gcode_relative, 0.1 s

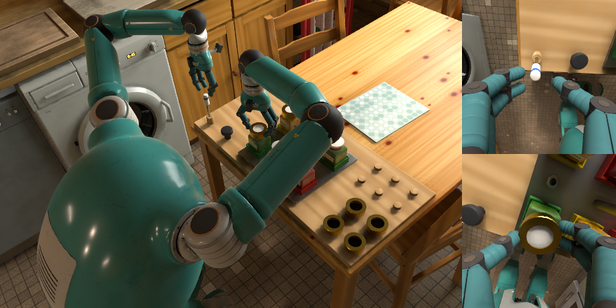R 457 90 860, 0 0 -100, 42 -91 0, 46, tips 0 -32 145, 12 32 146, -12 31 146. L 422 304 909, -1 1 -100, 0 -100 -1, 34, tips 0 26 145, 12 -25 147, -12 -25 147. Base. Camera -91 -668 1747, 35 60 -73, 79 -60 -11

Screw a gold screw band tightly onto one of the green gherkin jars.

T1 G91 G1 X0.0 Y0.0 Z0.0 A0.0 B-0.1 C-6.0 S30.8
